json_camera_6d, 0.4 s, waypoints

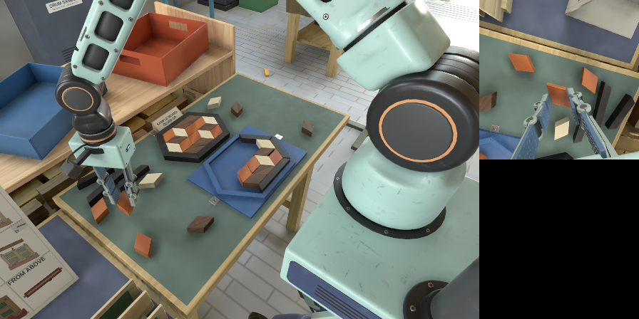R -263 82 707, -1 71 70, -99 -9 7, 33. Base. Camera 1343, 0 -70 -71
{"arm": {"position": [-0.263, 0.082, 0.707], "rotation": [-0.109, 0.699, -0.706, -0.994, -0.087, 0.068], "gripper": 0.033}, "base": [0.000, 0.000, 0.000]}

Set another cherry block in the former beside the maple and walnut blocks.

{"arm": {"position": [-0.136, 0.012, 0.762], "rotation": [-0.330, 0.663, -0.672, -0.944, -0.238, 0.228], "gripper": 0.030}, "base": [0.000, 0.000, 0.000]}
